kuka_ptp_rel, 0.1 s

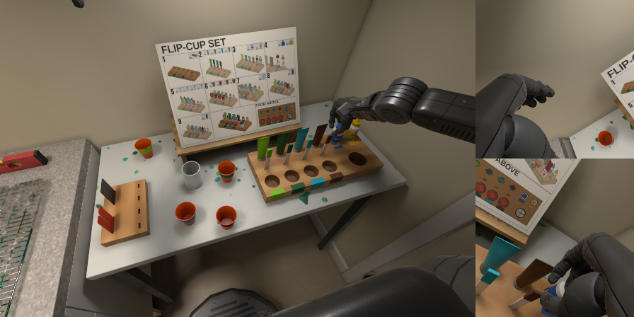R joints 108 87 -119 112 56 -45 47, 450 -446 167, 10 -1 -99, 99 -12 10, 4, tips 15 33 124, 16 61 125, 7 43 74, -10 40 65, -21 39 59. L joints 107 13 -56 61 57 -104 38, 582 91 513, 0 0 -100, -100 0 0, 96, tips 15 12 123, 21 -106 124, 4 -106 125, -13 -107 122, -28 -104 102. Torso joints 349. Base. Head -17 50. Camera 70 -25 616, 61 -19 -77, -29 -96 0

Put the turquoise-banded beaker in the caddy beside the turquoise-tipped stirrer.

R: PTP_REL {A1 1.09, A2 0.29, A3 1.85, A4 0.30, A5 2.17, A6 -2.39, A7 -1.73}
R: GRIP(4.6)
